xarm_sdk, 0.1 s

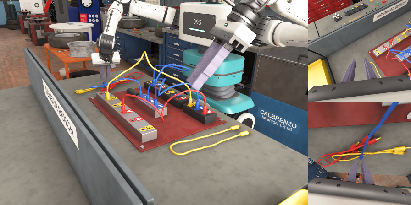R 445 -353 936, -13 -59 -79, 98 -21 0, 16. L 482 384 1133, 51 -23 -83, -41 -91 0, 30. Base. Camera 890 839 1342, -49 -77 -41, -85 53 1
right.set_servo_cartesian([445.1, -353.2, 935.6, -179.7, 37.4, 78.3])
right.set_gripper_position(106)
left.set_servo_cartesian([481.9, 384.0, 1133.4, -179.8, -34.4, -24.6])
left.set_gripper_position(196)
base.move(0.0, 0.0, 0.0)

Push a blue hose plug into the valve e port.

right.set_servo_cartesian([447.2, -346.3, 916.7, -179.8, 36.5, 77.5])
right.set_gripper_position(153)
left.set_servo_cartesian([481.8, 383.8, 1133.4, -179.8, -34.4, -24.6])
